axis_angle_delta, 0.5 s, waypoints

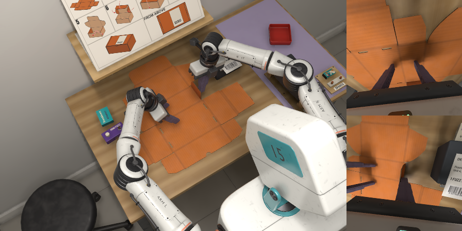R 616 -108 55, 1 17 -99, 1 -99 -17, 0. L 604 44 19, 0 -43 -90, 100 0 0, 70. Base. Camera -44 313 1341, 43 -18 -89, -51 -86 -7

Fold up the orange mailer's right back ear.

right position: 0.2 4.1 -2.4; rotation: 1.00 0.03 0.00 12.7
left position: 0.0 0.0 -2.0; rotation: 1.00 0.04 0.08 0.6
base: 0.0 0.0 0.0
